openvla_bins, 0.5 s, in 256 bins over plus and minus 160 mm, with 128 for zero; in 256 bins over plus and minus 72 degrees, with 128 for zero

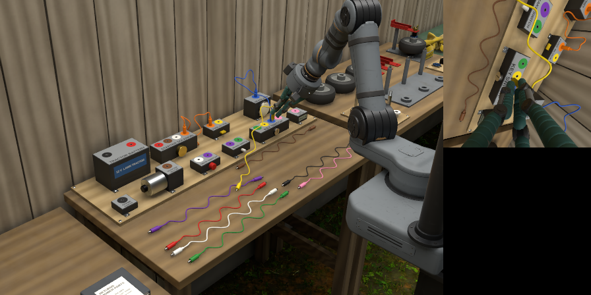R 188 -124 1849, -45 54 71, -85 -2 -53, 9. Base. Camera 937, 1 -87 -50

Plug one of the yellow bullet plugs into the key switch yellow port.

112 125 152 127 128 129 0 128 128 128
